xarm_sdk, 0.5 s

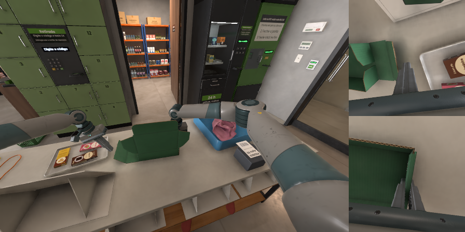R 680 -120 19, 0 0 -100, 1 -100 0, 9. L 675 285 58, 0 -35 -94, -1 94 -35, 0. Base. Camera 144 -14 618, 82 -14 -56, -17 -99 0
right.set_servo_cartesian([679.8, -120.2, 19.3, -179.9, 0.1, 0.6])
right.set_gripper_position(58)
left.set_servo_cartesian([674.7, 285.2, 58.2, -159.8, 0.0, -179.4])
left.set_gripper_position(0)
base.move(0.0, 0.0, 0.0)

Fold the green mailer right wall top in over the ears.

right.set_servo_cartesian([679.7, -120.8, 19.4, -179.9, 0.1, 0.6])
right.set_gripper_position(0)
left.set_servo_cartesian([674.6, 275.8, 30.9, -157.6, 0.1, -179.4])
left.set_gripper_position(1)
base.move(0.1, 0.0, 0.0)
